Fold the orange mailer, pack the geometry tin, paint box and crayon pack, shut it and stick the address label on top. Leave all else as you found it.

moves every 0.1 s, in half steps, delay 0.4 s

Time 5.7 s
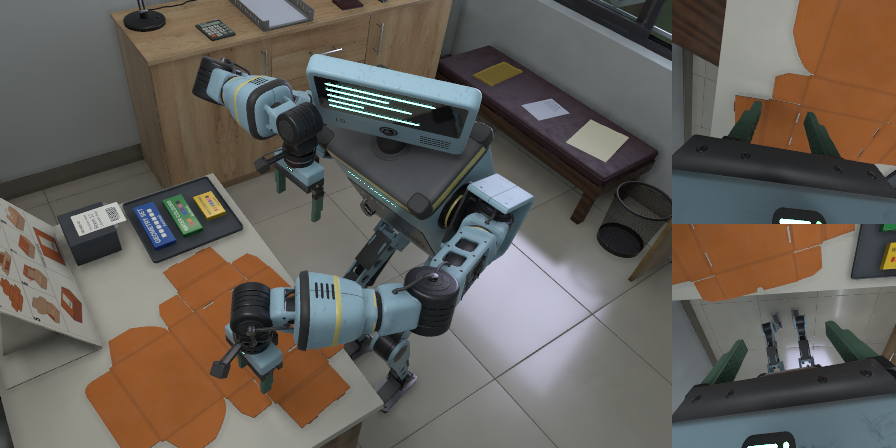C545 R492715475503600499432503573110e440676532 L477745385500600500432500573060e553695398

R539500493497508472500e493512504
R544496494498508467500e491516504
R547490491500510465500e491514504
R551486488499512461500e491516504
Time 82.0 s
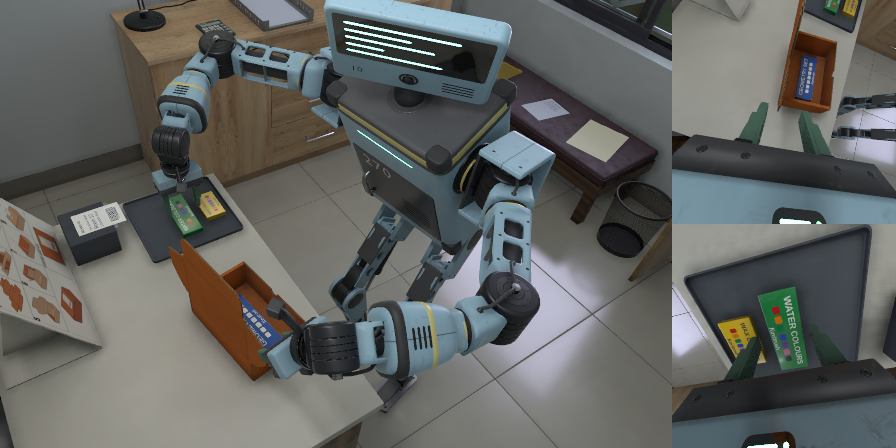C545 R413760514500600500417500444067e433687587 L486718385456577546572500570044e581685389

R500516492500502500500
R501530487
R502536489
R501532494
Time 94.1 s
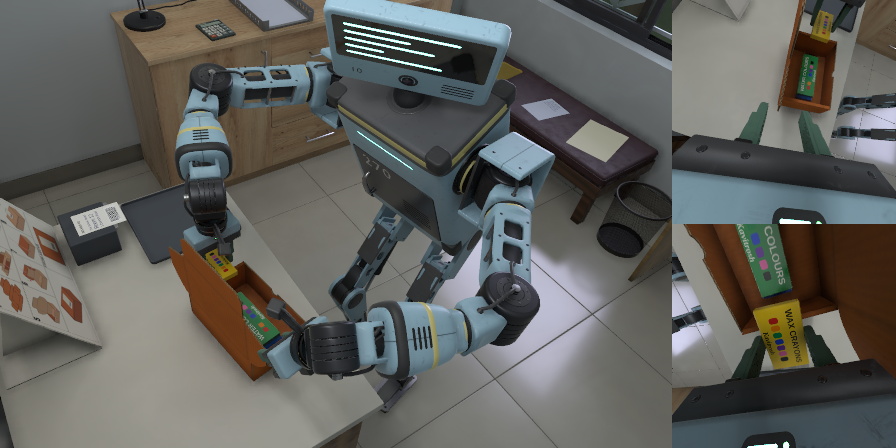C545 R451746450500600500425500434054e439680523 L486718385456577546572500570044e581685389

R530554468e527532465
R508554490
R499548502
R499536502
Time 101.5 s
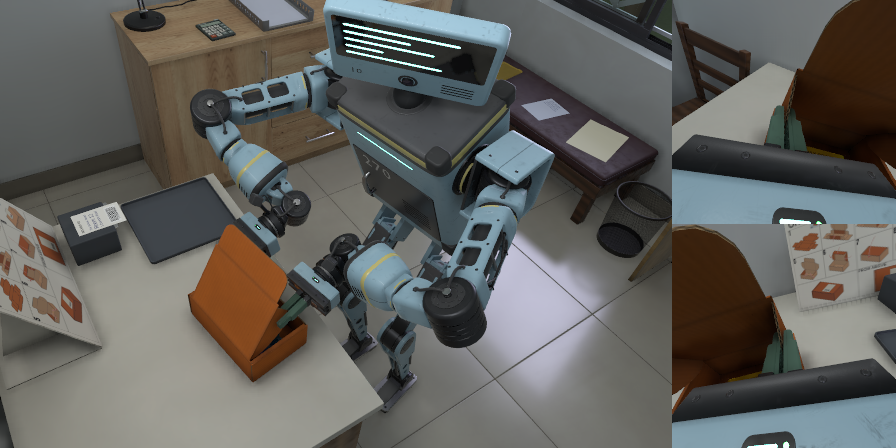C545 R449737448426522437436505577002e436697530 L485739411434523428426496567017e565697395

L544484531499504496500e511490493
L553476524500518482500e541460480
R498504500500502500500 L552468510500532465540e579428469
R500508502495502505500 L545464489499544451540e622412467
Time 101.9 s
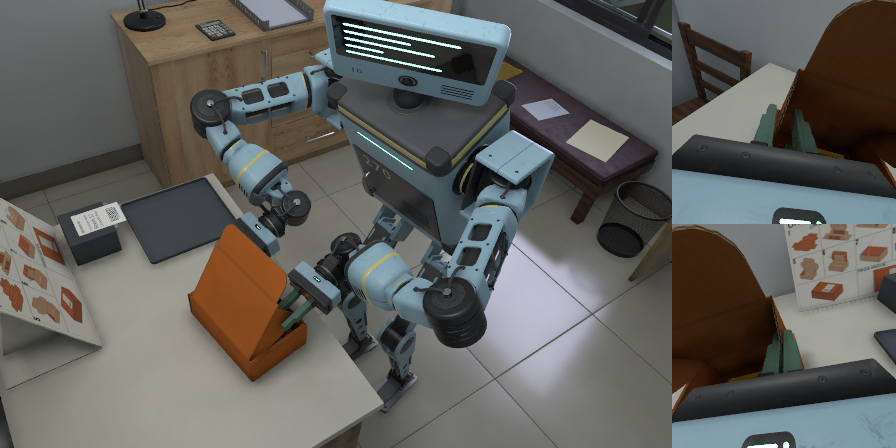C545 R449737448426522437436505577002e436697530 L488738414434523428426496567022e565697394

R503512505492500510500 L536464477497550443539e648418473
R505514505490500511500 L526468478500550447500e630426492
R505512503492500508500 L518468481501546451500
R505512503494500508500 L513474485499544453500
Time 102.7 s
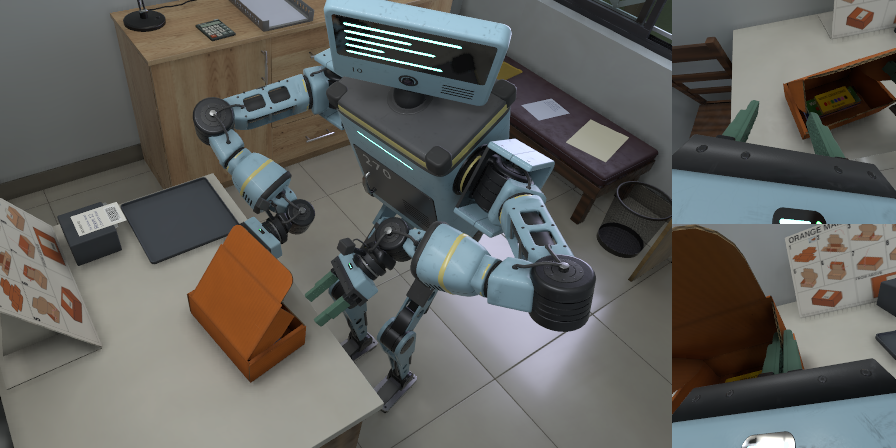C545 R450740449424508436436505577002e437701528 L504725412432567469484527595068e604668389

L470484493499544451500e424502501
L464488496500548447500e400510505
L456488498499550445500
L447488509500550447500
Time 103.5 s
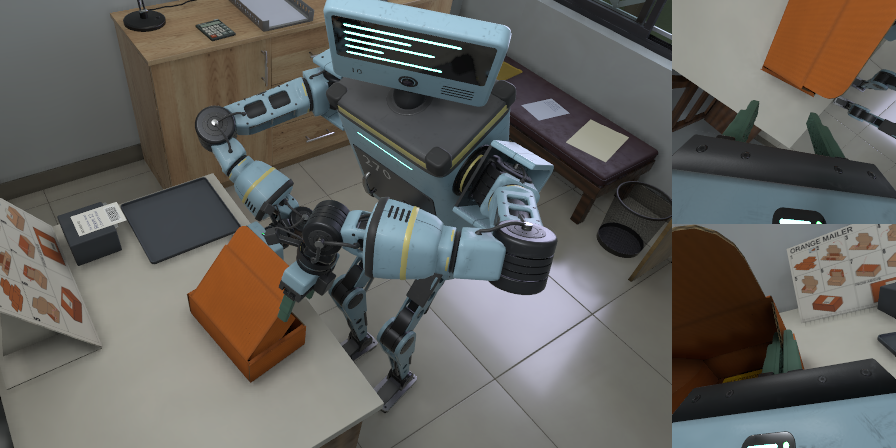C545 R450741450424501436436506576002e438706528 L491717408488599499563508577068e574658397

L466516572
L487524559
L507532539
L517544527
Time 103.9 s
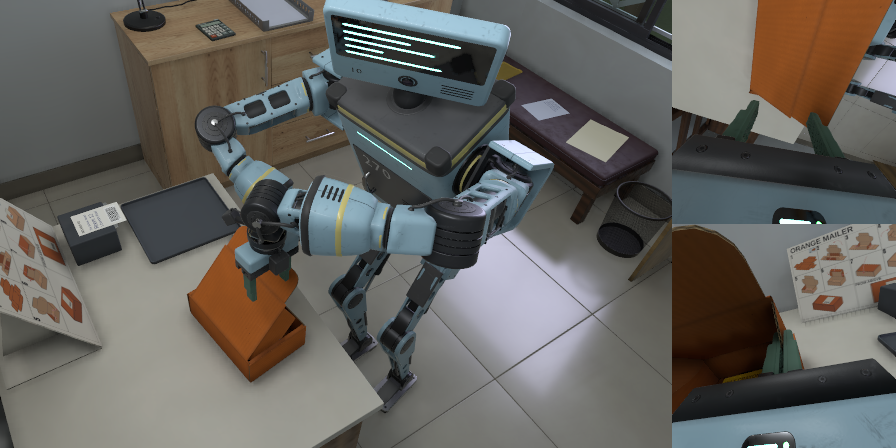C545 R450741450424501435436506576002e438705528 L478718422501600500573499569068e553658408

R501500498 L514556515e500516492
L505560503500500500504e495520495
L494554491497500503500e495522495
L489546488497500505500e493518497
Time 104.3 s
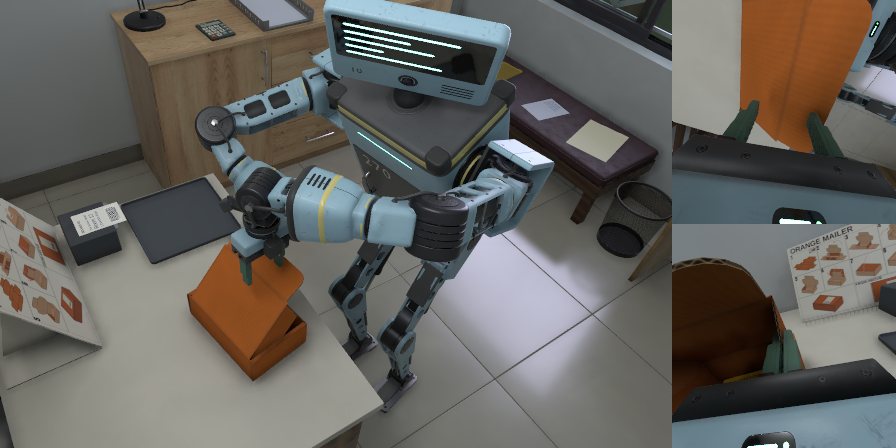C545 R450742450424500435435507576002e438706528 L478724432500600500573500569067e551660409

L494524493500500502500e496510499
R501500498504500499520 L504498501503498497497e501504498
R500500498 L512472505e508488498
R505498505 L512460505e514476499
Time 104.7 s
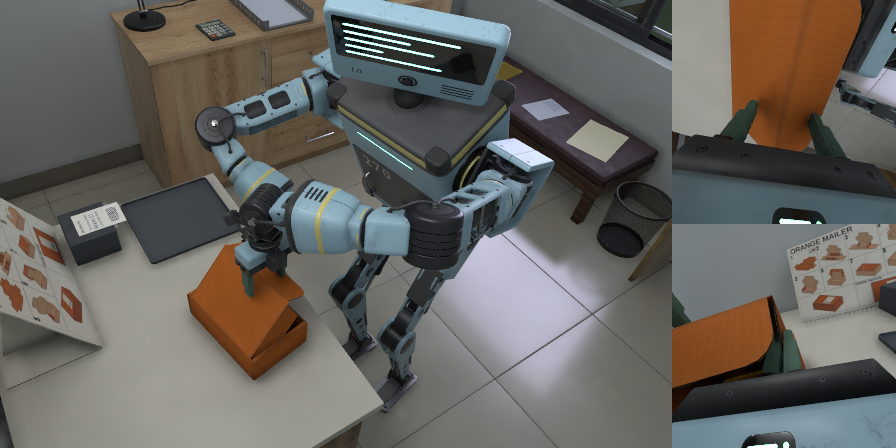C545 R450742450424501435435507576002e438706528 L477735431499600498573502569071e549664408

R522496526e502524516 L507474503
R535502543507498504500e496546536 L502494501
R526504551523486519500e486532561
R510502549539472536478e474506588
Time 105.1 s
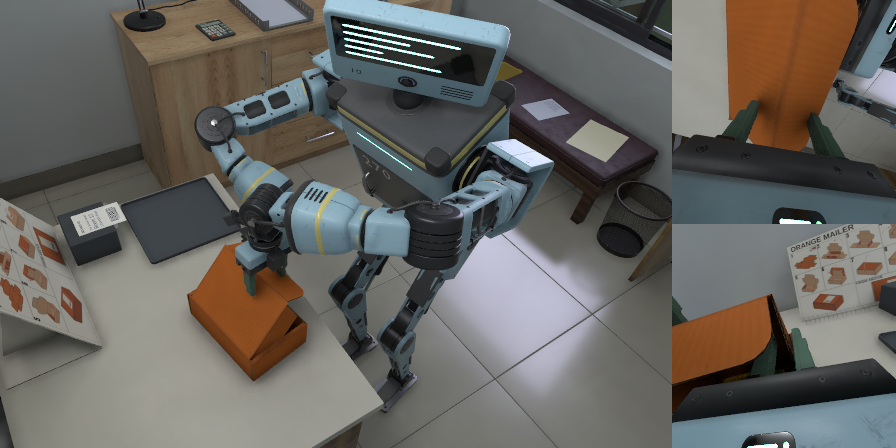C545 R451741451424502435435506576022e438706528 L479730433500600500572500569068e550662408

R486504536555460551500e466466607
R472510519565454559500e468442610
R471510501568450562500e480442607
R478512487570450563500e488440579
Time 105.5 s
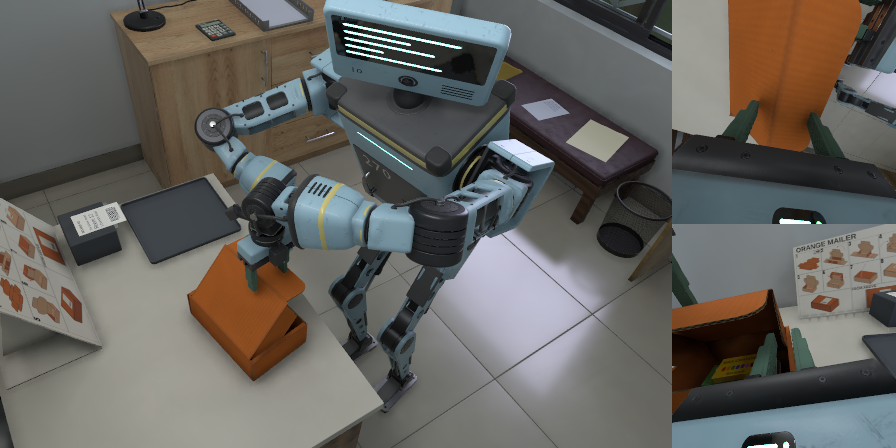C545 R456742461431503428428484568020e435711541 L479729433500600500572500569068e551661408

R483514471570450563500e491416523
R485516462570448563500e496392476
R488516460570450562500e505374443
R490516467562458553500
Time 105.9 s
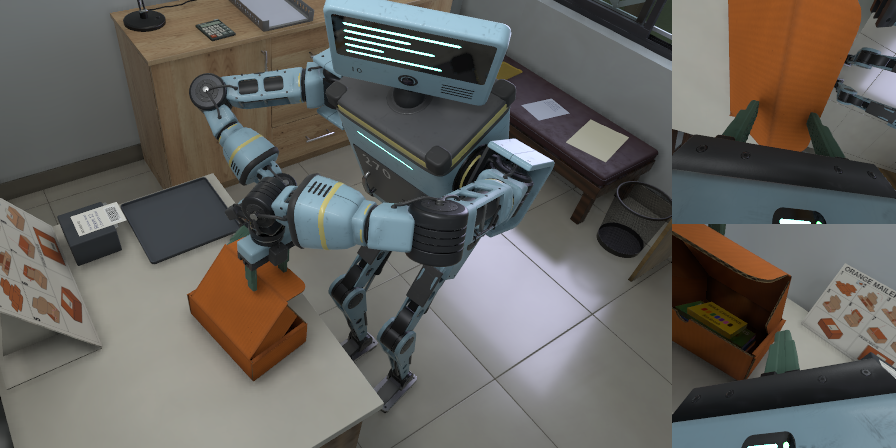C545 R450744462456518412435426518000e430699562 L479729433500600500572500569068e551661408

R493522479536476532500e511450452
R498530490e497518488
R501534498e492544502
R502530500e493542506
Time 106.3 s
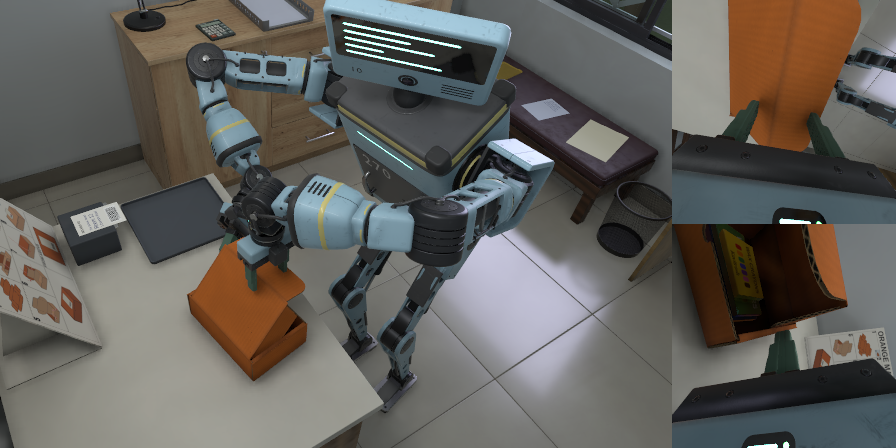C545 R448747454473547416479412458000e431674552 L479729433500600500572500569068e551661408

R500530500e496528501
R500528500505500497500e499516496
hold
hold
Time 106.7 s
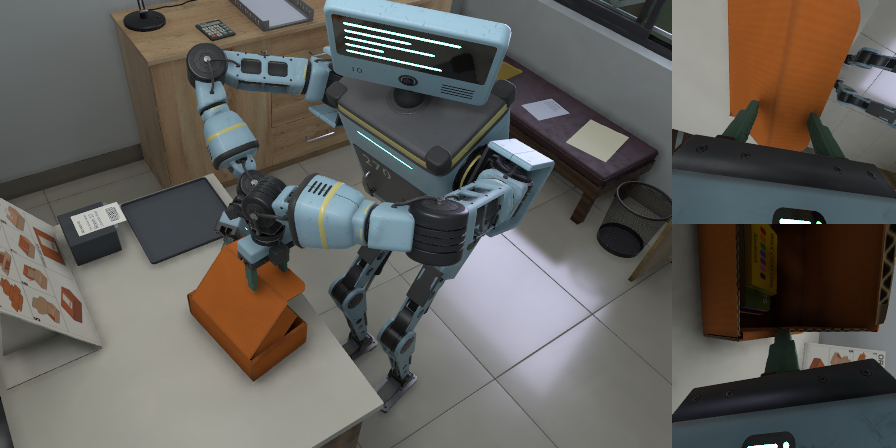C545 R447751452472548417485412455000e430680552 L479729433500600500572500569068e551661408

L495516495
R500526500e501514494 L492530492500500500504
Re498514500 L489538486498500500500
L486536485495500503492
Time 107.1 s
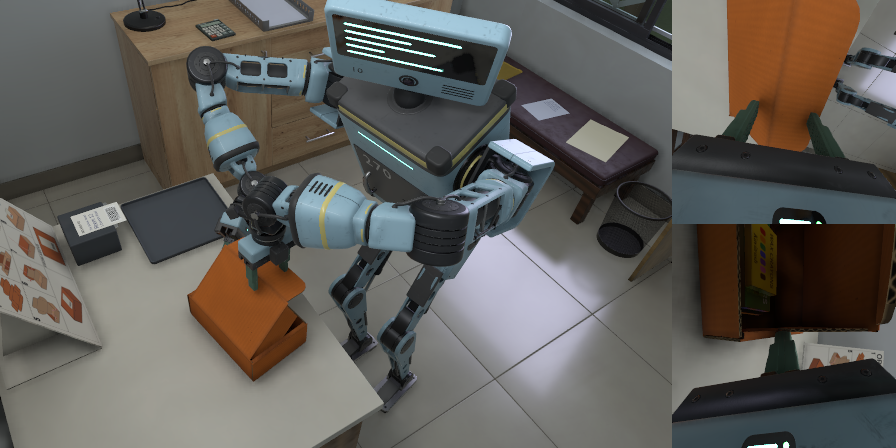C545 R448751452472547416485412455000e430681553 L479729433500600500572500569068e551662408

L489532488483500516500
L494528493472500529492
L497528497468502536500
L498528499466502537496e508468508
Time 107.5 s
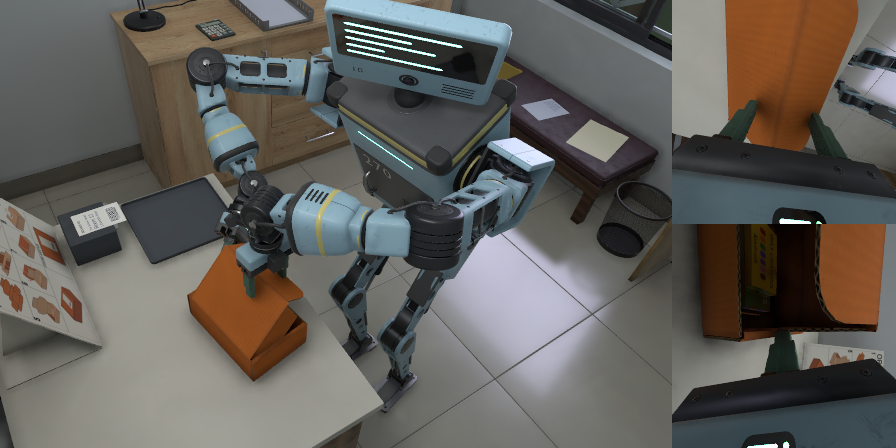C545 R447751452473547416485412455000e430683554 L478736432499600498572502569066e549665408

L498526499469500532500e497472515
L500524500473500527497e488486517
L500524500479500523500
L500524500482502521500
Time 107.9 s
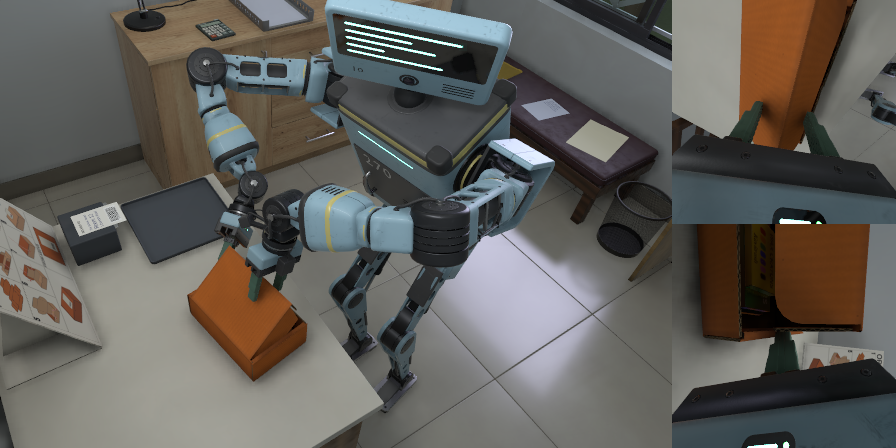C545 R448751452473547416485412455000e430683554 L477741431475594476568535565054e552660408

L500524502483502516500
L500522502488500511500
L503518503503500495500
L505514505518500479508
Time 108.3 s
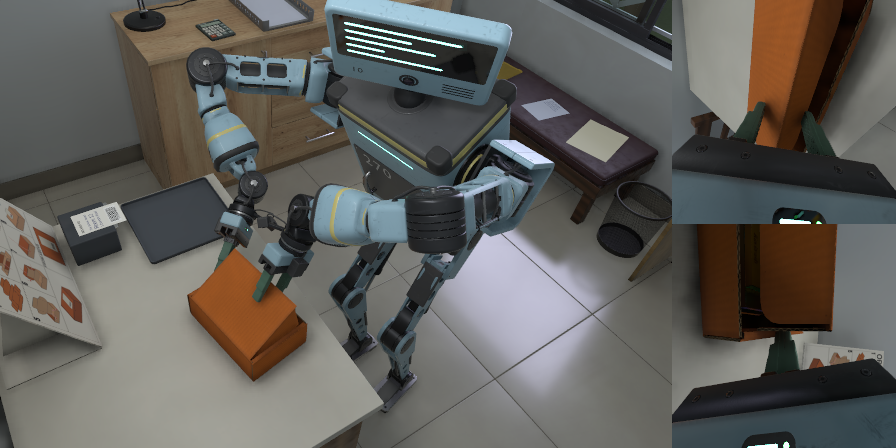C545 R448751452473547416485412455000e430683554 L478746432458582460559557557052e549659411

L508510506527500473500
L510512508528500471500e514498489
L518516514527502473500
R499522502 L524520523523502474524
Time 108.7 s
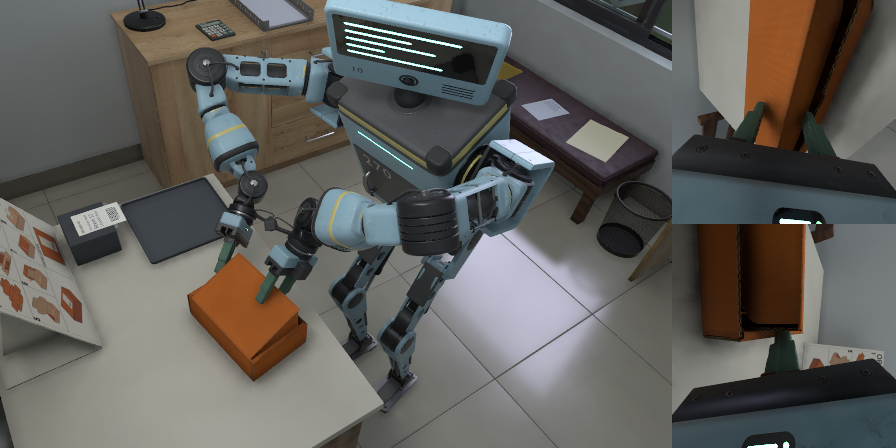C545 R447751452473548416485412455000e430683554 L479749433460583461560556557059e548660411

R494500510e499498515 L516526517
R487476522506502499500e498496544 L506530507
R467458545502510500500e498506581 L505532503
R450452565498520500500e503512600 L503528503
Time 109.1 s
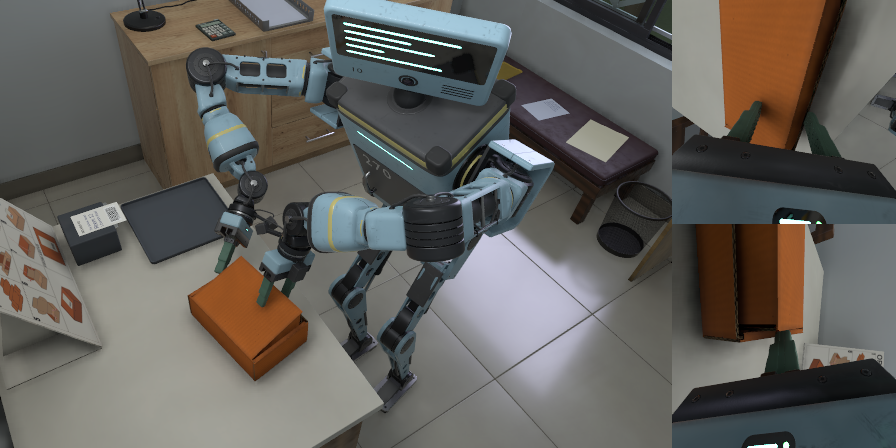C545 R448751452473548416485412455000e430683554 L483752436476594477568533565075e550662409

R435464575499524502500e510506594 L502526501
R429474572497524503528e515504589 L500520502
R420488572497526503500 L502518500
R416500569497528503500
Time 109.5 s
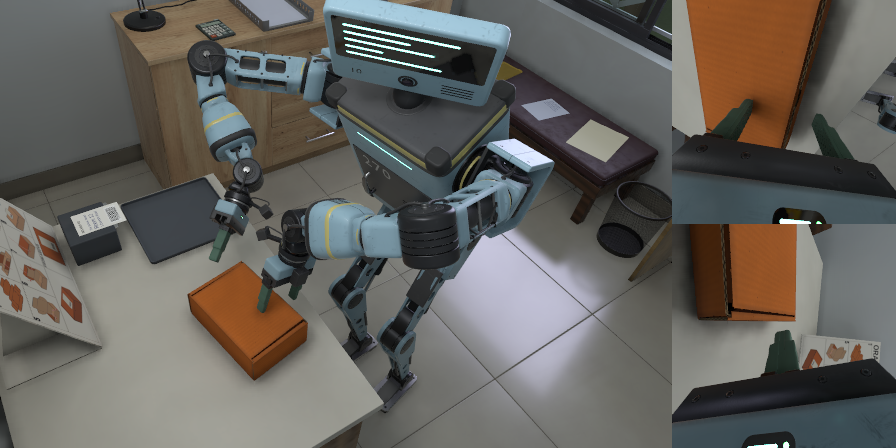C545 R441743462467549420481413455000e430684570 L483758437478595478569531565084e548665409

R413510566497530503500
R412516564497528503500
R412518562497526503500
R412518562497526503500
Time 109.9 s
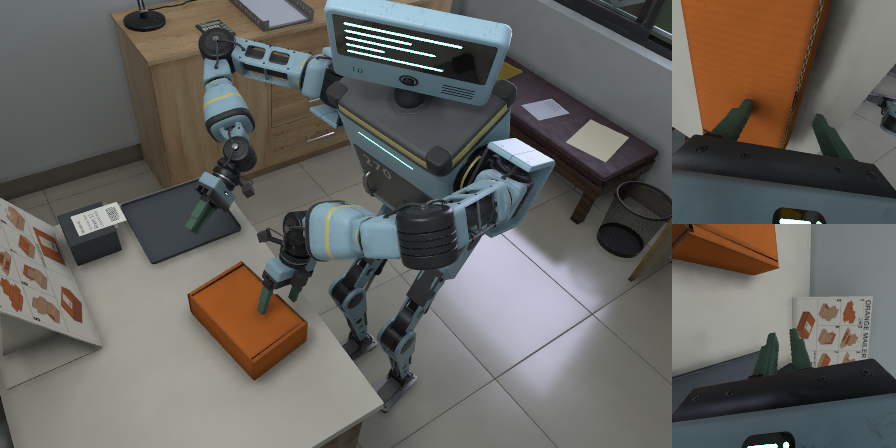C545 R424740478450546427475411461028e434686588 L483758437476594477568533565084e548665409

R412518562497526503500
R414518561499526502500
R424514553499524502500
R442512540499518502500
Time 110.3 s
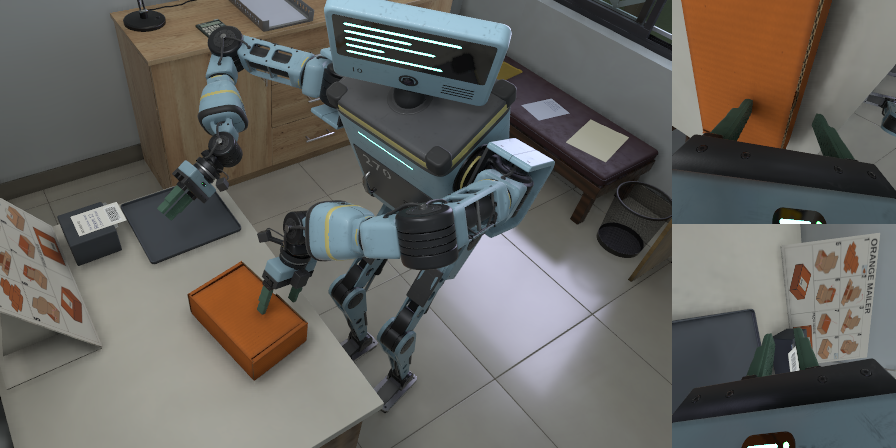C545 R404743492435543437469410469028e438690598 L483758437476594477568534565084e548665409

R466508522498510500500
hold
hold
hold
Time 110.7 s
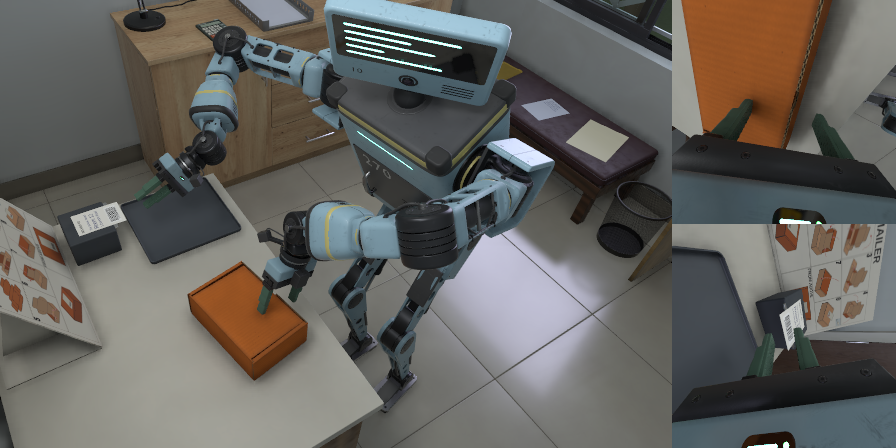C545 R388746504425541448466409477028e440692602 L483758437476594476568534565084e548665409

hold
hold
R499502496
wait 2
R498502499
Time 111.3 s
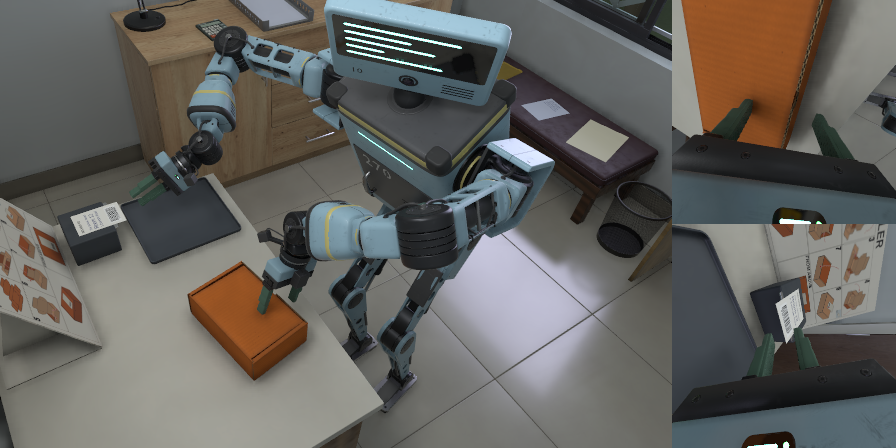C545 R387746505424541449466409478028e440692602 L483758437476594477568534565084e548665409

hold
R495504497 L502512500
R483510490 L500494500
R471516482 L497472495507500496460
R469516483 L487450478514502499460
R474514484 L481442461525504500460
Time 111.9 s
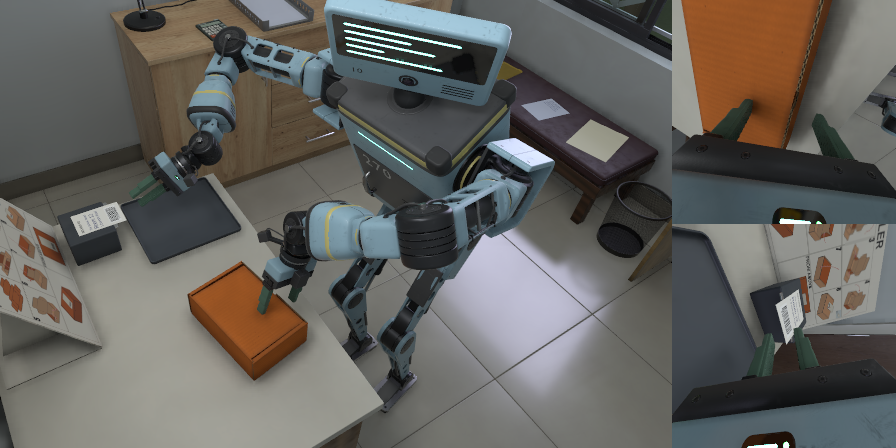C545 R387747505424541449466409478028e439692601 L483758437476594477568534565084e548665409

R476512485 L476440452530504503460
R480512486500500500490 L474444451530504503460e546512467
R488506493 L478454458525504502469e532510478
R493500497 L482466469519502502500
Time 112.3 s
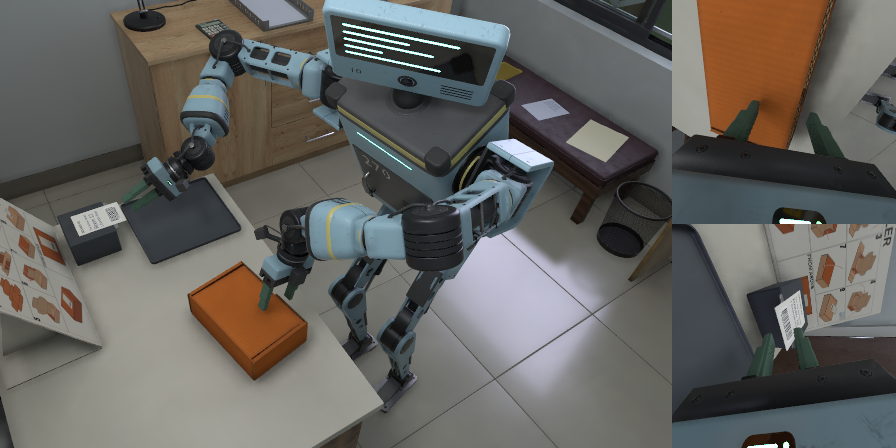C545 R381750501424541449466409478028e437693596 L481751434477596484569528567053e554664405

L490482484511502502500
hold
R500500500
R500500500500500500482 L500502500
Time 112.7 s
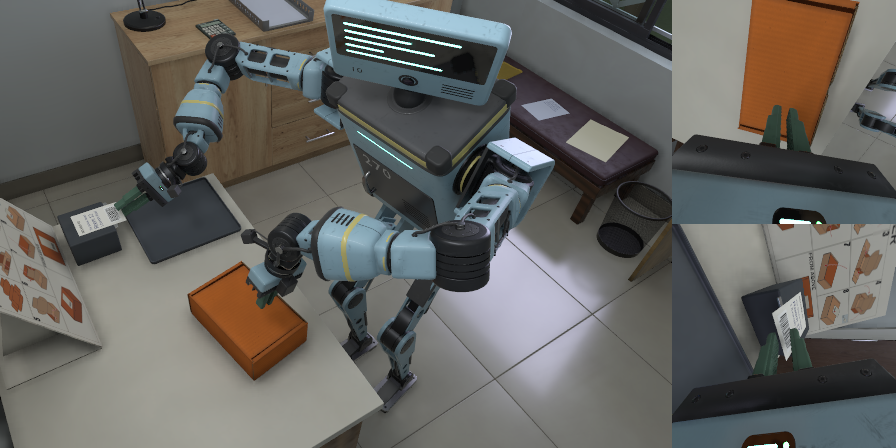C545 R377751499424541449466409478018e436693593 L476739424474597505570515569000e562667399

hold
hold
hold
R502508501
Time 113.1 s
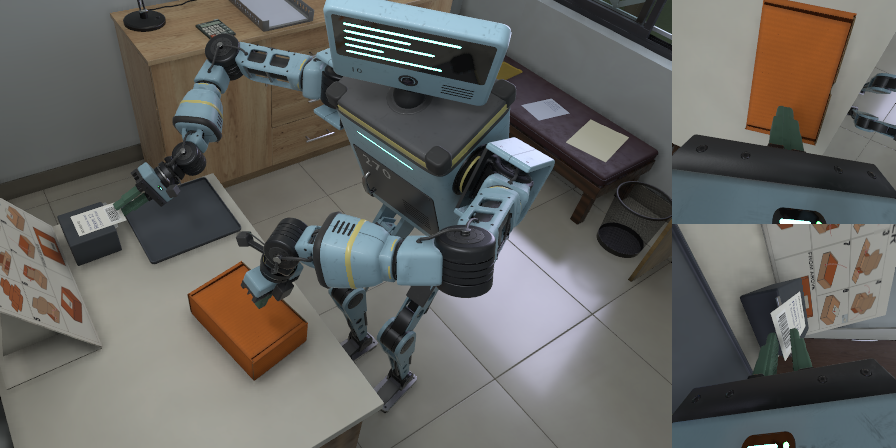C545 R377751499424541449466409478018e436693593 L475738422474596508571513569000e562667399

R502494501
R505476503 L500500500
R507454504e505478513
R510444506
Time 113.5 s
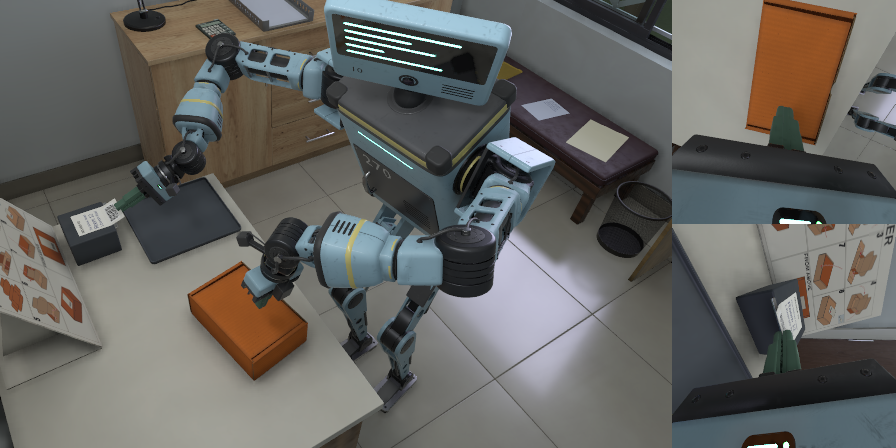C545 R377749498424539449467408478000e436693593 L476738422474596508571514569000e562667399

R507442504
R505448505
R505470503
hold
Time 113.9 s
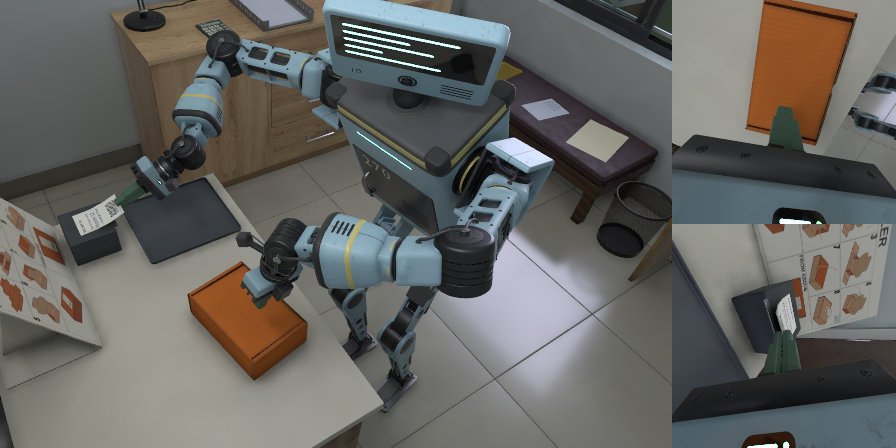C545 R378742499424540449466409478000e437689597 L476738422474596508571514569000e562667399

R500500500
hold
hold
hold
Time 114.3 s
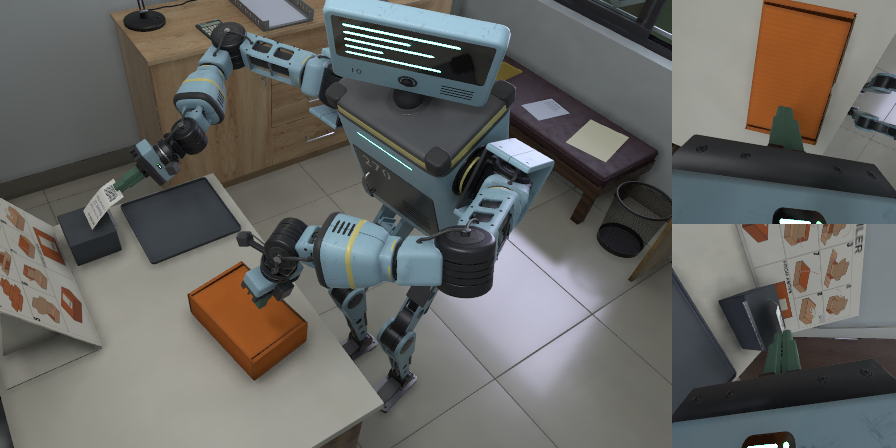C545 R379734500424541449466409478000e438688599 L476738422474596508571514569000e562667399

R500500500
R500500502
hold
hold
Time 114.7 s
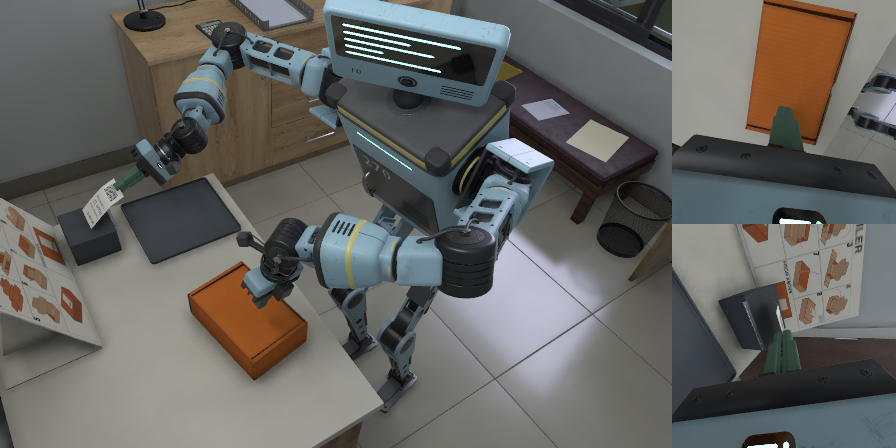C545 R379734500424541449466409478000e438688599 L476738422474596508571514569000e562667399

hold
R528500487500496500500
R556502476500492500500
R579502469500490500500
